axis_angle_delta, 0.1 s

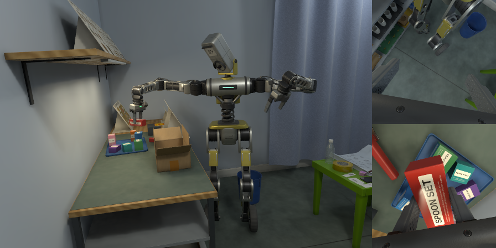R 232 -616 202, -5 -14 -99, 93 -38 0, 45. L 323 254 275, -40 -31 -87, -61 79 0, 110. Base. Camera 1805 -36 556, -96 -15 -23, -14 99 -6

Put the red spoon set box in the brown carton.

right position: 3.0 4.2 1.9; rotation: 0.04 -0.04 -1.00 9.0; gripper: 4.0
left position: 0.0 0.0 0.0
base: 0.0 0.0 0.0
